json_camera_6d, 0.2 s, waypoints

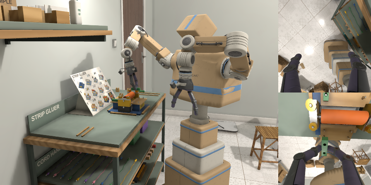R -22 -32 1634, 26 95 16, 29 -23 93, 11, tips 0 -14 145, 0 13 146. L 215 77 1174, 1 97 24, -60 -19 78, 126, tips 0 75 146, 0 -74 147. Base. Camera 1354, -1 -97 -24
{"right": {"position": [-0.022, -0.032, 1.634], "rotation": [-0.920, 0.194, 0.339, 0.293, -0.231, 0.928], "gripper": 0.011, "thumb": [0.000, -0.014, 0.145], "index": [0.000, 0.013, 0.146]}, "left": {"position": [0.215, 0.077, 1.174], "rotation": [-0.802, 0.154, -0.577, -0.597, -0.188, 0.780], "gripper": 0.126, "thumb": [0.000, 0.075, 0.146], "index": [0.000, -0.074, 0.147]}, "base": [0.000, 0.000, 0.000]}

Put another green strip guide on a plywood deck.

{"right": {"position": [-0.022, -0.017, 1.636], "rotation": [-0.920, 0.194, 0.339, 0.293, -0.231, 0.928], "gripper": 0.000, "thumb": [0.000, -0.002, 0.140], "index": [0.000, -0.005, 0.138]}, "left": {"position": [0.216, 0.076, 1.174], "rotation": [-0.802, 0.152, -0.578, -0.598, -0.189, 0.779], "gripper": 0.126, "thumb": [0.000, 0.075, 0.146], "index": [0.000, -0.074, 0.147]}, "base": [-0.001, 0.000, -0.001]}
